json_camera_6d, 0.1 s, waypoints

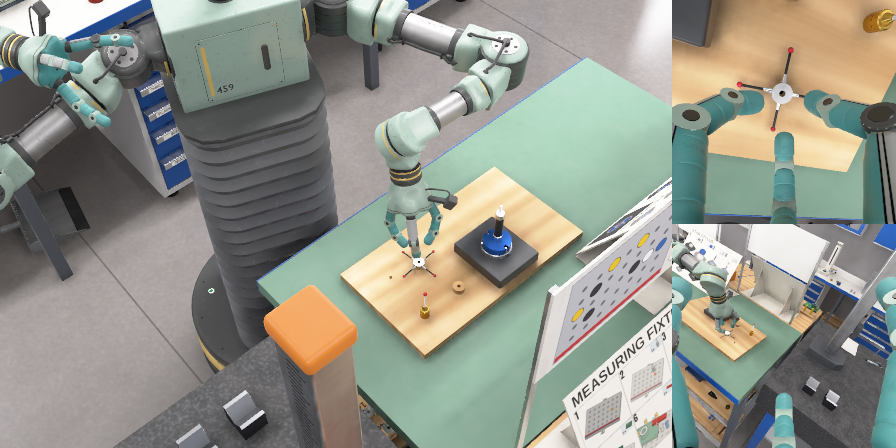R -392 -246 1399, 92 30 -24, -38 82 -43, 142, tips 0 -82 147, 71 41 147, -71 41 147. L 158 39 1648, 17 83 53, -6 55 -84, 37, tips 0 27 147, 23 -14 146, -23 -13 146. Base. Camera 1370, -7 -64 -77
{"right": {"position": [-0.392, -0.246, 1.399], "rotation": [-0.070, -0.486, -0.871, -0.375, 0.822, -0.428], "gripper": 0.142, "thumb": [0.000, -0.082, 0.147], "index": [0.071, 0.041, 0.147], "middle": [-0.071, 0.041, 0.147]}, "left": {"position": [0.158, 0.039, 1.648], "rotation": [0.984, -0.106, -0.144, -0.064, 0.547, -0.835], "gripper": 0.037, "thumb": [0.000, 0.027, 0.147], "index": [0.023, -0.014, 0.146], "middle": [-0.023, -0.013, 0.146]}, "base": [0.000, 0.000, 0.000]}

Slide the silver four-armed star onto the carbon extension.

{"right": {"position": [-0.391, -0.247, 1.399], "rotation": [-0.070, -0.487, -0.871, -0.376, 0.822, -0.429], "gripper": 0.142, "thumb": [0.000, -0.082, 0.147], "index": [0.071, 0.041, 0.147], "middle": [-0.071, 0.041, 0.147]}, "left": {"position": [0.159, 0.044, 1.649], "rotation": [0.988, -0.087, -0.131, -0.054, 0.594, -0.803], "gripper": 0.037, "thumb": [0.000, 0.027, 0.147], "index": [0.023, -0.014, 0.146], "middle": [-0.023, -0.013, 0.146]}, "base": [0.001, -0.001, -0.001]}
